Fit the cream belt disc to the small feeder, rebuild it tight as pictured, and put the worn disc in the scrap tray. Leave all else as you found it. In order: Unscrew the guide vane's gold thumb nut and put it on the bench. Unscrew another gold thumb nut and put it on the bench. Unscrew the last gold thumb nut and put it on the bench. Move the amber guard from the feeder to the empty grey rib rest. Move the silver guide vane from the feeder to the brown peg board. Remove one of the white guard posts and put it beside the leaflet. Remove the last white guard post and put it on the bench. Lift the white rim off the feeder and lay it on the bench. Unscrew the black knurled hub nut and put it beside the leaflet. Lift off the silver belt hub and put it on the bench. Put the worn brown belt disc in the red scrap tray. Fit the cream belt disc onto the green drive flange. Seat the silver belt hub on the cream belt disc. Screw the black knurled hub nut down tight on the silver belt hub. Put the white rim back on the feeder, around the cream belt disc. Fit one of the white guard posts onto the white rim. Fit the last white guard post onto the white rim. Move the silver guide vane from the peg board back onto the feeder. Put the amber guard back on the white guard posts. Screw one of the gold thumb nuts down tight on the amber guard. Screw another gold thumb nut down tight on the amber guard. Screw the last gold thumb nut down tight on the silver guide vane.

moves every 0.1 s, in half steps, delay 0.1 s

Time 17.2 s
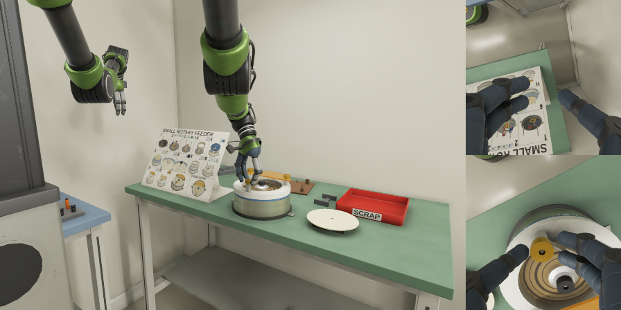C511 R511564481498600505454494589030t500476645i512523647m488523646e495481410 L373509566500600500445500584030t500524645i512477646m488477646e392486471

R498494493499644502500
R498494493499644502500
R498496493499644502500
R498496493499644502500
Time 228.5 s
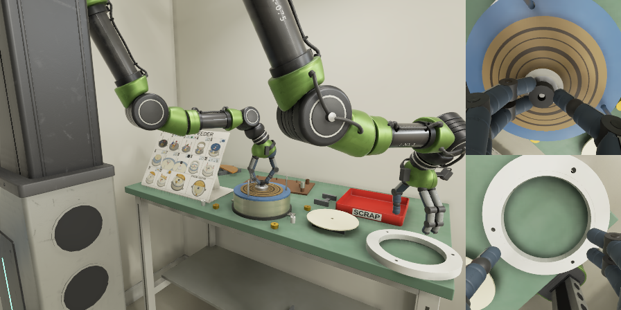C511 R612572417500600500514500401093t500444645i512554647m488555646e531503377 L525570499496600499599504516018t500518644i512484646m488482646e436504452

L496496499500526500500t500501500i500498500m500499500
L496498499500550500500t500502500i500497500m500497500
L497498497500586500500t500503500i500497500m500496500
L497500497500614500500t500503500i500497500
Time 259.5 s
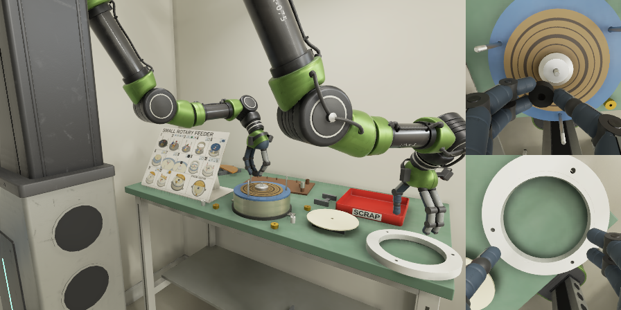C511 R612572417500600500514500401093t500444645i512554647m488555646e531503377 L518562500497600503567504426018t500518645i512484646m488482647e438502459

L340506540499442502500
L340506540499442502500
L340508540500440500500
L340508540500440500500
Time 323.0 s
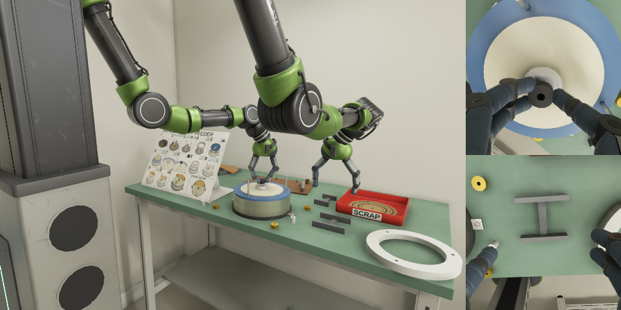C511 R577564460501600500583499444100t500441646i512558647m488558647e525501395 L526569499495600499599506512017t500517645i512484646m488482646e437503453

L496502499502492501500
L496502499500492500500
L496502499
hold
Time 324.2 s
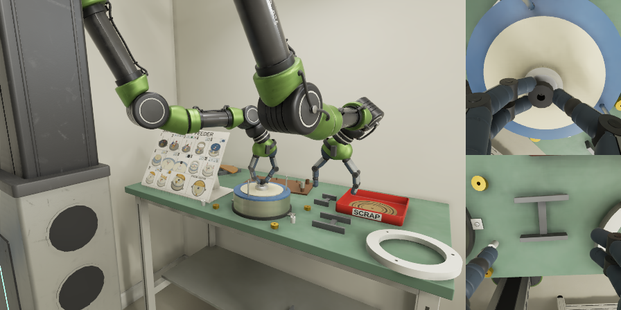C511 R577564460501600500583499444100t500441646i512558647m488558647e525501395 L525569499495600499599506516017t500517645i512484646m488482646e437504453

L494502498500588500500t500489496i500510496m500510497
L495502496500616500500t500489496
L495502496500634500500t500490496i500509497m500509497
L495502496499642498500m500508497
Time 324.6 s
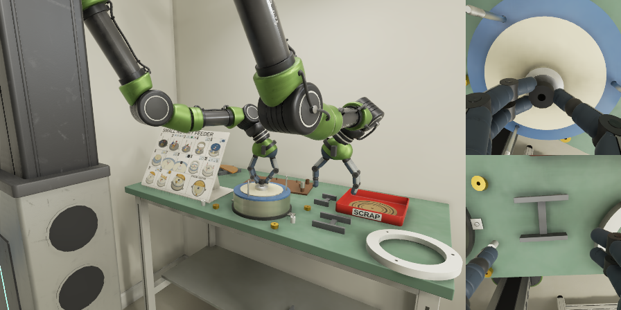C511 R577564460501600500583499444100t500441646i512558647m488558647e525501395 L525569499494600503594507467017t500518645i512485646m488482646e439502456

L495502496498646499500i500508497
L494502498498646499500t500490497
L494502498498646499500
L494502498498646501500m500507498
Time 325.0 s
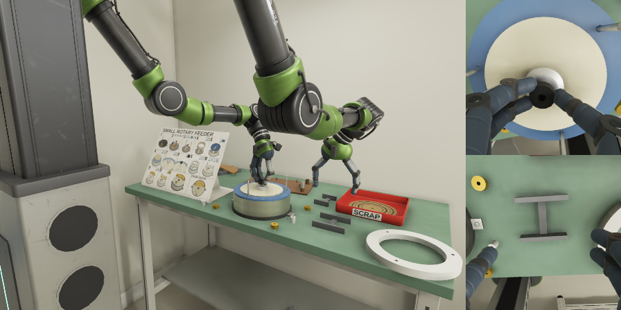C511 R577564460501600500583499444100t500441646i512558647m488558647e525501395 L525570499498600507540507408018t500518645i512485646m488482645e447496463

L494500500498646501500i500507498
L494500500498644501500
L494502500499644502500
L491502502499644502500
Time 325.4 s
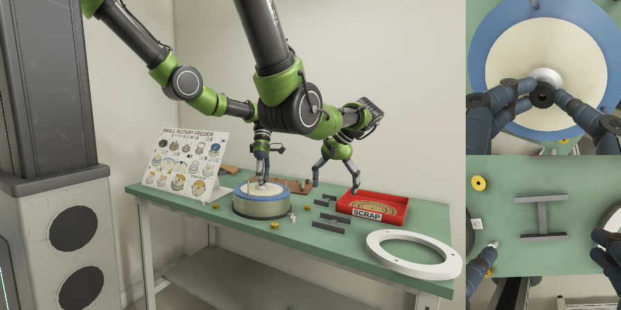C511 R577564460501600500583499444100t500441646i512558647m488558647e525501395 L525570499504600505459506409018t500518645i512485646m488482646e459485468

L492502500499646502500
L491502502499646502500
L493502502501646502500
L493502502501646502500
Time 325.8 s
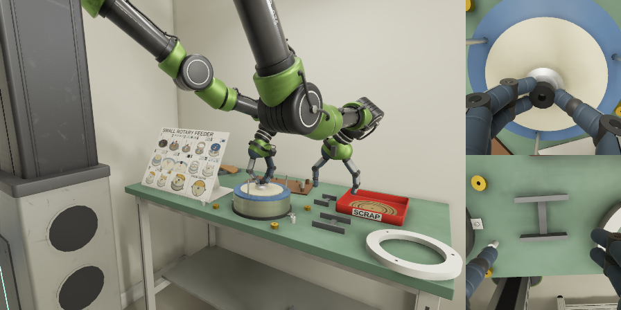C511 R577564460501600500583499444100t500441646i512558647m488558647e525501395 L525570499506600501405506469018t500518645i512485646m488482646e467477468

L495502503502646501500
L496502501502646501500
L498502501502646501500
L498502501504646501500
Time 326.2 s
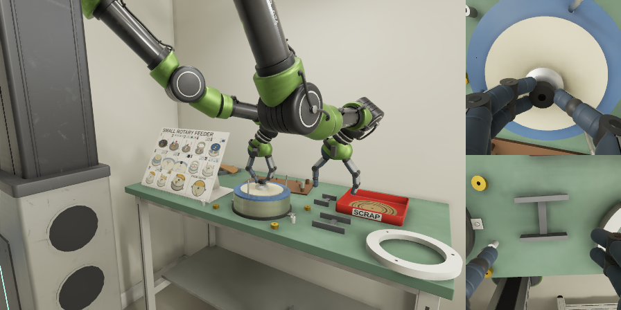C511 R577564460501600500583499444100t500441646i512558647m488558647e525501395 L524570499505600496413507549018t500518645i512484646m488482646e462486460

L499502502504646499500
L499502502502646499500
L500502500502644499500
L500502500502644499500
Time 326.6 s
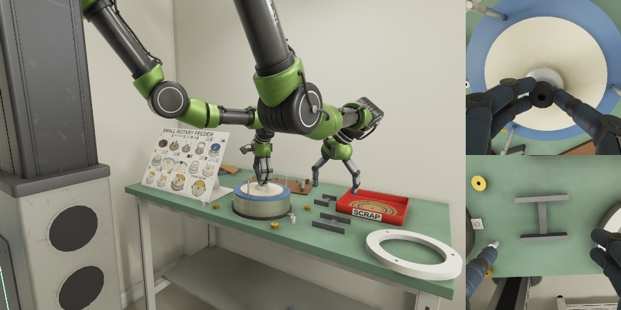C511 R577564460501600500583499444100t500441646i512558647m488558647e525501395 L525570499500600493478507597018t500518645i512484646m488482646e451497453

L500502500502646499500
L500502500501638496500
L500502500503600497500
hold
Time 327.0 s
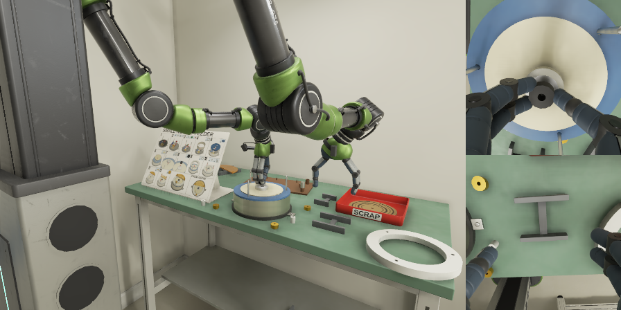C511 R577564460501600500583499444100t500441646i512558647m488558647e525501395 L525570500495600495555507583018t500518645i512484646m488482646e441503450

hold
hold
hold
hold
L498500499t500495499i500504499m500504499
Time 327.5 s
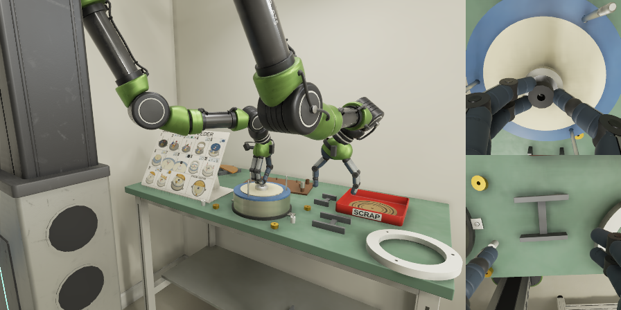C511 R577564460501600500583499444100t500441646i512558647m488558647e525501395 L525570500496600497567505574018t500517645i512484646m488481646e438504450

L498498499498494499500t500501500i500501500m500501500
L498498499498474499500t500502500i500499500m500499500
L496500499500450500500t500503500i500497500m500498500
L496500499500414500500t500503500i500496500m500496500
L496498499500386500500t500505500i500493500m500494500
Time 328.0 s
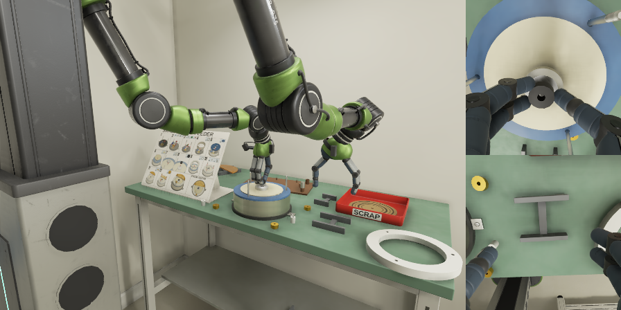C511 R577564460501600500583499444100t500441646i512558647m488558647e525501395 L525570500496600495557506582022t500520645i512482647m488480646e439503450

L496496501500366500500m500497500
L496496501502360501500t500503500
L496498501502356501500t500502500
L496498501501356502500
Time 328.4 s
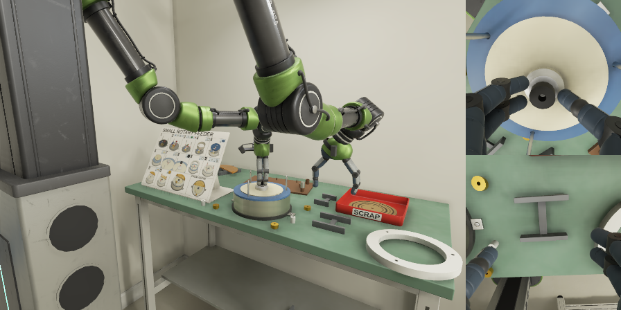C511 R577564460501600500583499444100t500441646i512558647m488558647e525501395 L525570499501600493491507599032t500524645i512476647m488475646e447499451

L496498499501356502500
L494496498499358502500
L492496498499358502500
L492496498499356502500
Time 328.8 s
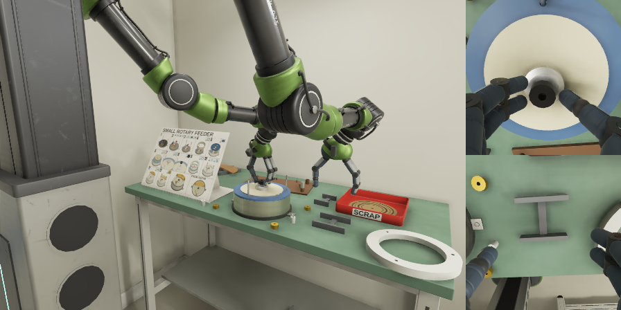C511 R577564460501600500583499444100t500441646i512558647m488558647e525501395 L525570499505600497421506560033t500526645i512475647m488475646e459490457

L495496496499356502500
L495496496498356501500
L495494496498356501500
L495494496498356499500
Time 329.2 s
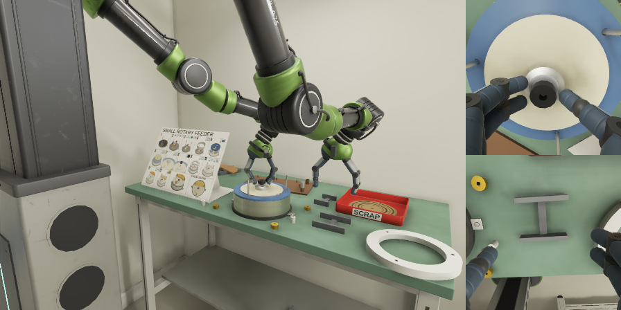C511 R577564460501600500583499444100t500441646i512558647m488558647e525501395 L525570499506600502402506482033t500526645i512475647m488475646e467479465

L497496495498356499500
L495498494498356499500
L497496495499356498500
L497498497499356498500
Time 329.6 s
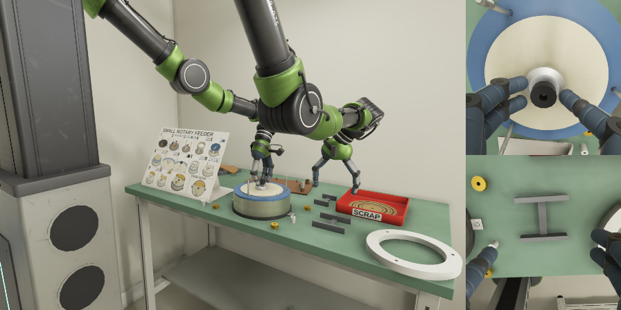C511 R577564460501600500583499444100t500441646i512558647m488558647e525501395 L525570499502600506447506415033t500526645i512475647m488475646e463481469

L499498498499358498500
L500498500499358498500
L500498500499356498500
L500498500501356496500
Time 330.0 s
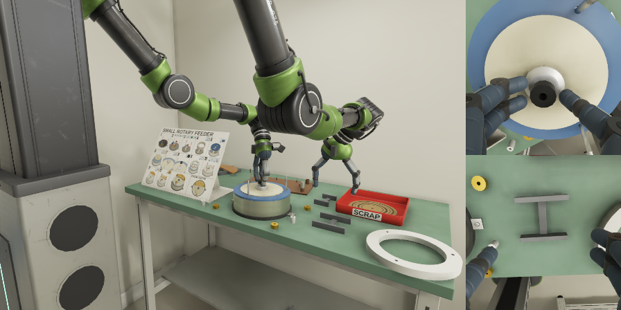C511 R577564460501600500583499444100t500441646i512558647m488558647e525501395 L525570499497600506526506404033t500526645i512475647m488475646e452492465

L500498500501356496500
L500498500501356496500
L499498502501356496500
L499498502501364496500
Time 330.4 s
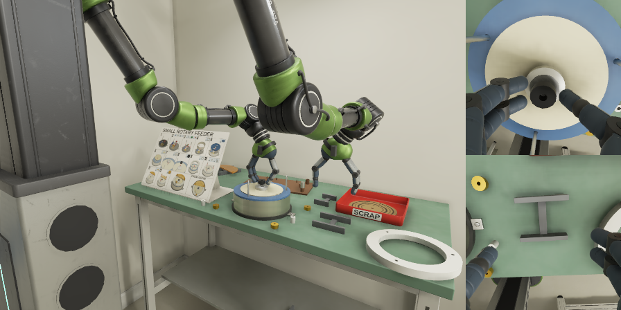C511 R577564460501600500583499444100t500441646i512558647m488558647e525501395 L525570499494600503589507455033t500526645i512475647m488475646e441501458

L502498501503404497500
L502498501503448497500
hold
hold
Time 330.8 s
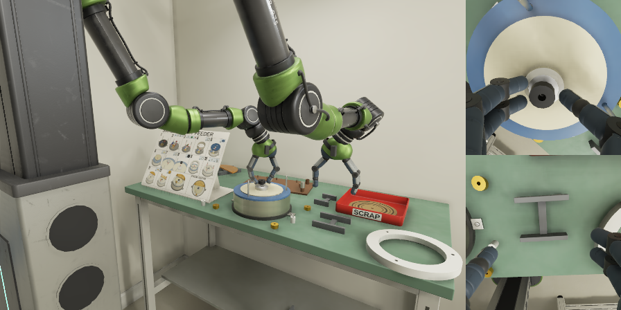C511 R577564460501600500583499444100t500441646i512558647m488558647e525501395 L525570499495600499599505515033t500526645i512475647m488475646e437504453

hold
L496498499
Lt500496500i500505500m500504500
L497496497500502500500
L497496497500504500500t500496500i500505500m500504500
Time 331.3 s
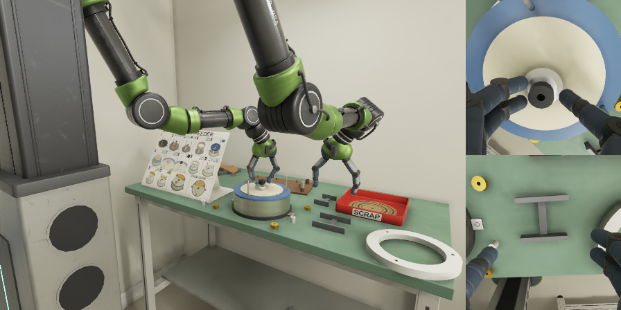C511 R577564460501600500583499444100t500441646i512558647m488558647e525501395 L525570499495600500598505517032t500525645i512476647m488476646e436504452

Lt500496500i500505500m500504500
L496498499500506500500t500496500i500505500m500504500
Lt500496500i500505500m500504500
L496500499500516500500t500501500i500500499m500504500
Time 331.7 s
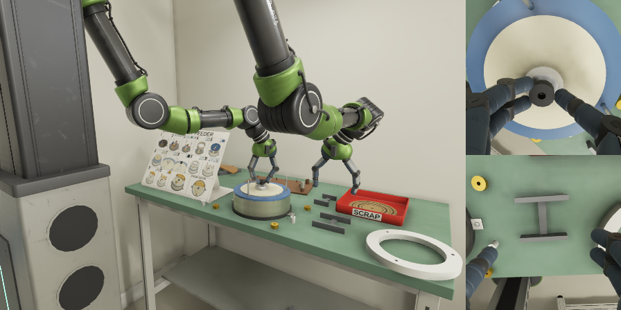C511 R577564460501600500583499444100t500441646i512558647m488558647e525501395 L525569499495600500599505515021t500520645i512482647m488481646e436504452

L498500499500536500500t500497499i500503499m500501500
L496500499500568500500t500493498i500506498m500503499
L497498497500602500500t500492497
L497498497500626500500t500492497i500506498m500504498
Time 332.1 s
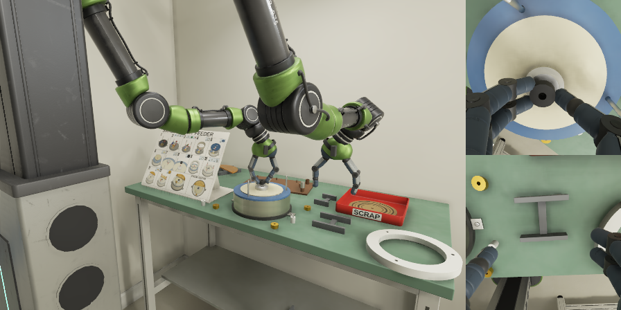C511 R577564460501600500583499444100t500441646i512558647m488558647e525501395 L525570499494600501600506497019t500519645i512483647m488483646e437503454

L497498497498638499500t500491497i500506498m500505498
L497498497498642499500t500490497i500507498
L497498497498644499500m500506498
L494498498498644499500
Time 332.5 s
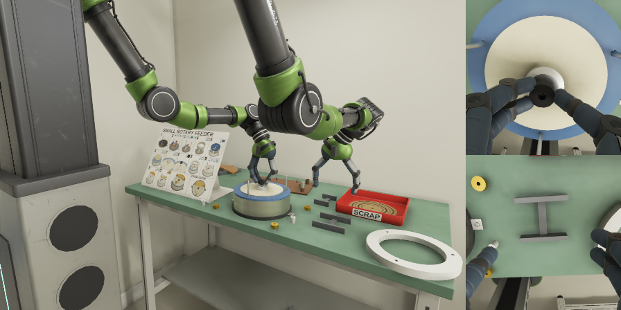C511 R577564460501600500583499444100t500441646i512558647m488558647e525501395 L525570499496600505571506430018t500518645i512484646m488483646e444499460

L494498498498644501500i500508497
L494498500498644501500
L494498500499644502500
L492498500499642502500
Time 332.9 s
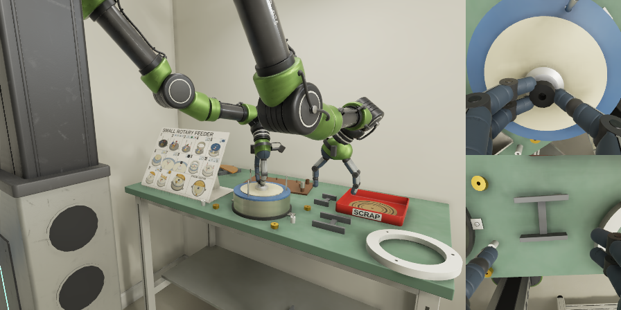C511 R577564460501600500583499444100t500441646i512558647m488558647e525501395 L525570499501600506496506400018t500518645i512484646m488483646e455489467

L492498500499642502500
L492498500501644502500
L493498502501644502500
L493498502501644502500
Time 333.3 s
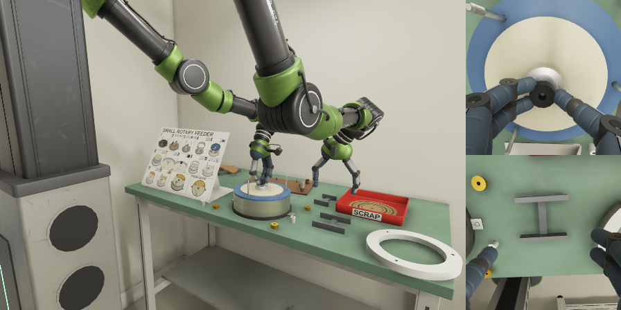C511 R577564460501600500583499444100t500441646i512558647m488558647e525501395 L524570499506600503424507435018t500518645i512484646m488483646e465480468

L495498503501644502500
L495498503503644503500
L495498503504644501500
L495498503504644501500
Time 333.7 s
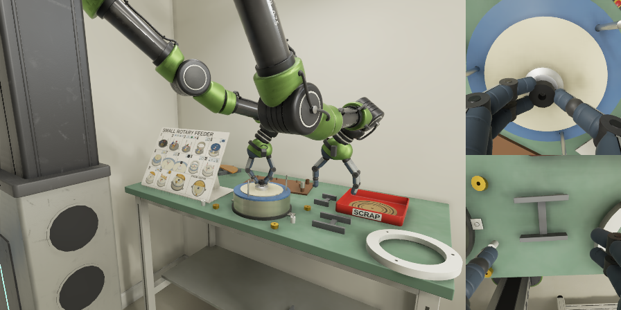C511 R577564460501600500583499444100t500441646i512558647m488558647e525501395 L524570499506600498401506512018t500518645i512484646m488483646e465482463

L497498503502644499500
L498498501502642499500
L498498501502642499500
L498498501502642499500
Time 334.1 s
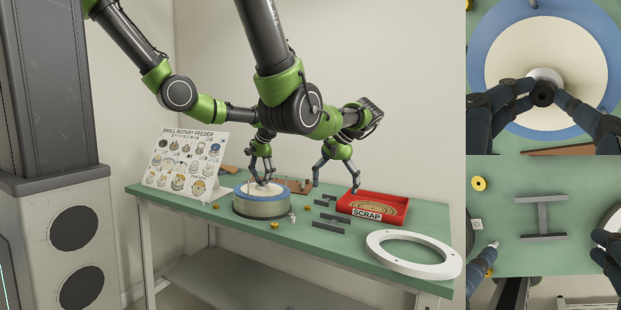C511 R577564460501600500583499444100t500441646i512558647m488558647e525501395 L525570499503600494442507581018t500518645i512484646m488483646e455493455

L498498499502644499500
L498498499502644499500
L498498499502642499500
L500498500503618497500
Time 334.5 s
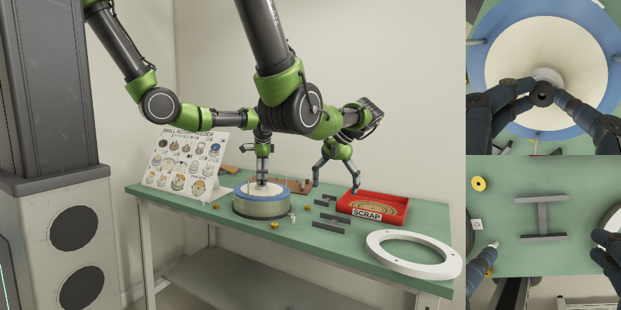C511 R577564460501600500583499444100t500441646i512558647m488558647e525501395 L525570499498600494521507598018t500518645i512484646m488483646e444501451

L499498502501574496500
L498498501
hold
hold
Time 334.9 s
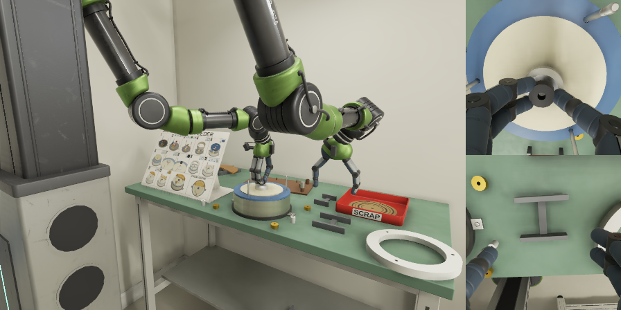C511 R577564460501600500583499444100t500441646i512558647m488558647e525501395 L525570500496600497567505574018t500518645i512484646m488483646e438504450

hold
L498498499500498500500t500493497i500506498m500505498
L496498499500494500500t500498499i500502499m500502499
L496498499500474500500t500501500i500499500m500499500
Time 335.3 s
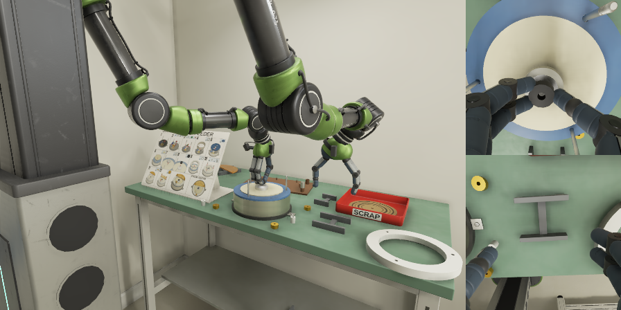C511 R577564460501600500583499444100t500441646i512558647m488558647e525501395 L525570499496600496567506574018t500518645i512483646m488482646e438504450

L496498501500450500500t500502500i500498500m500498500
L496498501500414500500t500503500i500497500m500497500
L496498501500386500500t500504500i500496500m500496500
L496498501500366500500t500506500i500494500m500495500
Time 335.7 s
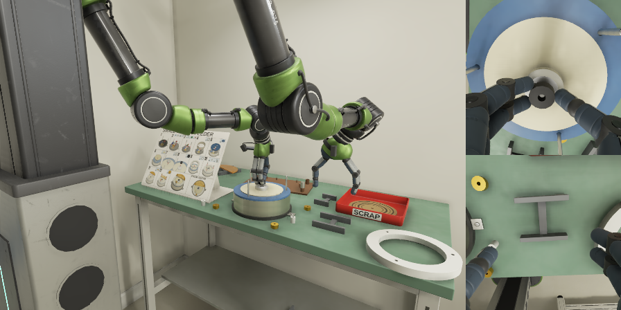C511 R577564460501600500583499444100t500441646i512558647m488558647e525501395 L525570500497600494540506592024t500521645i512481646m488480646e440503450

L496498499502358501500t500504500
L496498499502356501500
L494498498501356502500
L494498498501356502500
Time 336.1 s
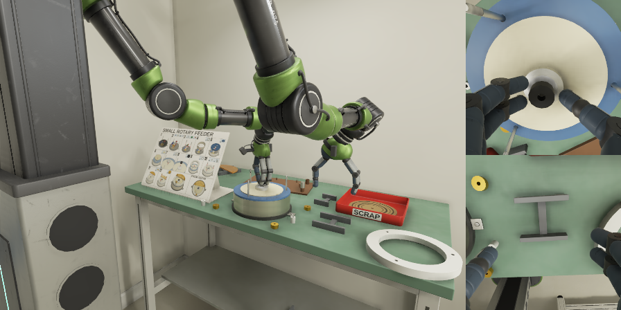C511 R577564460501600500583499444100t500441646i512558647m488558647e525501395 L524570499503600494461506592033t500526645i512476646m488475646e450497452

L494496498499356502500
L494496498499358502500
L494496498499358502500
L495496496498358501500
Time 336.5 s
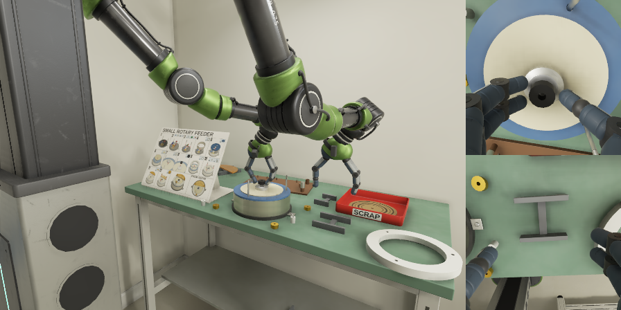C511 R577564460501600500583499444100t500441646i512558647m488558647e525501395 L524570499506600498406506533033t500526645i512475646m488475646e461487459

L493496496498356501500
L493494496498356501500
L495496496498356499500
L497496497498356499500
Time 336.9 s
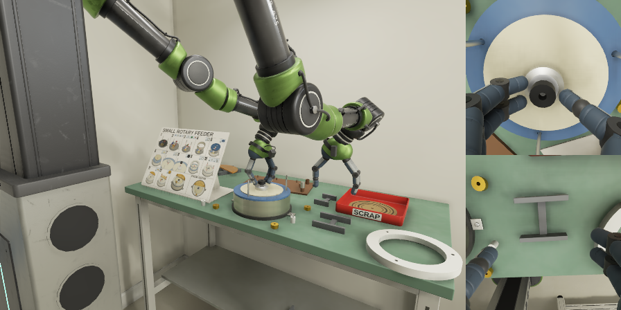C511 R577564460501600500583499444100t500441646i512558647m488558647e525501395 L524570499505600503412506453033t500526645i512475646m488475646e467478467

L497496497498356499500
L497496495499356498500
L499498498499356498500
L499498498499356498500
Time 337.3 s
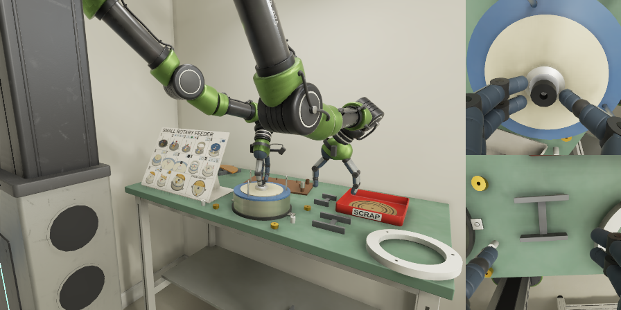C511 R577564460501600500583499444100t500441646i512558647m488558647e525501395 L525570499501600506475506403033t500526645i512475646m488475646e460484468

L501498498499356498500
L501498498499356498500
L501498498501356498500
L500498500501356496500
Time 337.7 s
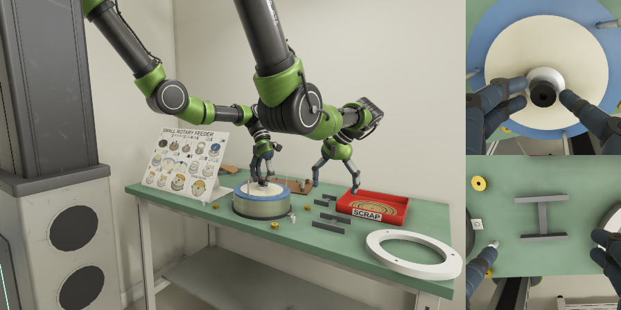C511 R577564460501600500583499444100t500441646i512558647m488558647e525501395 L525570499496600505555507417033t500526645i512475646m488475646e448495463

L500498500501356496500
L498498501501358496500
L499498502503366497500
L502498501503404497500
